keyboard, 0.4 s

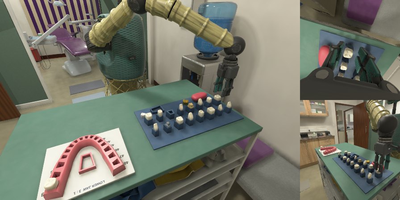R 380 389 693, 0 100 0, 38 0 -93, 43. Base. Camera 478, -1 54 84, 100 2 0

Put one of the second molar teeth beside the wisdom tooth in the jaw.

> a1 f23 w1
